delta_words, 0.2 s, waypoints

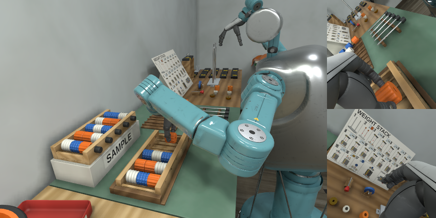R 371 130 1247, 0 100 0, -80 0 60, 96, tips 15 -12 123, 21 106 124, 4 106 125. L 0 363 651, 0 100 0, -33 0 -94, 16, tips 15 -26 124, 15 -71 125, 6 -45 63. Base. Camera 447, -3 37 93, 100 7 0

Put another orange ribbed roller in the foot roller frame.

R right 0 L down 10 near 1 tipaway 0 close 15t502480494i503520494m500500500 B500500500
